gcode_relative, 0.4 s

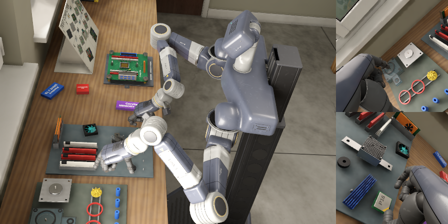R 379 -24 51, 0 0 -100, 99 12 0, 28, tips 16 17 107, 16 77 107, 6 44 74, -10 40 66, -21 39 59. L 431 396 251, 1 0 -100, -100 0 -1, 72, tips 15 13 123, 15 -106 123, 6 -43 74, -10 -40 66, -21 -39 59. Base. Camera 298 1274 1293, -1 -75 -66, -99 -8 11

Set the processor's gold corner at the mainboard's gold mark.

T1 G91 G1 X0.6 Y0.0 Z-10.6 A0.0 B0.0 C0.0 S28.1
T2 G91 G1 X0.0 Y0.0 Z0.0 A0.0 B0.0 C0.0 S72.2
